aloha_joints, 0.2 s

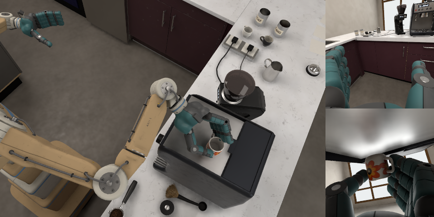R joints 17 81 94 18 -108 6, 412 -805 437, -4 -88 -47, 96 -17 24, 46, tips 0 -40 180, 43 32 183, 14 32 183, -14 32 183, -43 32 183. L joints 39 31 17 117 -89 -31, 639 279 119, 41 -91 -7, -91 -40 -8, 156, tips 0 97 180, 43 -93 183, 14 -93 183, -14 -93 183, -43 -93 183. Torso joints 691. Camera 33 -752 1273, 42 18 -89, 53 -84 7
[0.688, 0.537, 0.299, 2.048, -1.549, -0.538, 1.00, 0.000, 0.097, 0.180, 0.043, -0.093, 0.183, 0.014, -0.093, 0.183, -0.014, -0.093, 0.183, -0.043, -0.093, 0.183, 0.293, 1.422, 1.642, 0.312, -1.884, 0.112, 0.29, 0.000, -0.040, 0.180, 0.043, 0.032, 0.183, 0.014, 0.032, 0.183, -0.014, 0.032, 0.183, -0.043, 0.032, 0.183, 0.691]

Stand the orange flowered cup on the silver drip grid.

[0.695, 0.536, 0.287, 2.046, -1.550, -0.542, 1.00, 0.000, 0.097, 0.180, 0.043, -0.093, 0.183, 0.014, -0.093, 0.183, -0.014, -0.093, 0.183, -0.043, -0.093, 0.183, 0.272, 1.450, 1.796, 0.381, -1.928, 0.152, 0.20, 0.000, -0.027, 0.177, 0.043, 0.025, 0.182, 0.014, 0.026, 0.182, -0.014, 0.025, 0.182, -0.043, 0.025, 0.182, 0.691]
